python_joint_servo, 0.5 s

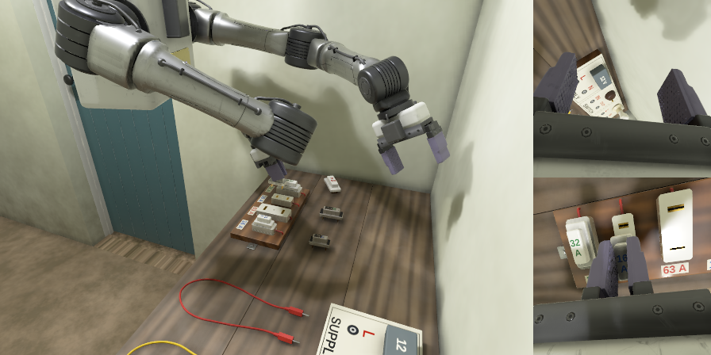R joints 66 4 -113 111 37 -98 -48, 343 44 116, 46 -13 -88, -26 -96 0, 14. L joints 80 -8 -89 58 61 -58 -56, 641 -188 287, 46 -32 -83, 64 -52 56, 86. Torso joints 456. Base. Camera 422 -806 570, -12 87 -48, 99 13 -1
right.servo_j([1.150, 0.062, -1.968, 1.943, 0.642, -1.704, -0.835])
right.gripper.move(0.014)
left.servo_j([1.402, -0.135, -1.555, 1.018, 1.057, -1.015, -0.980])
left.gripper.move(0.086)
torso.move(0.456)
base.move(0.000, 0.000, 0.000)

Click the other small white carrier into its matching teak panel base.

right.servo_j([1.142, 0.066, -1.984, 1.915, 0.623, -1.672, -0.851])
right.gripper.move(0.000)
left.servo_j([1.402, -0.135, -1.555, 1.017, 1.057, -1.014, -0.981])
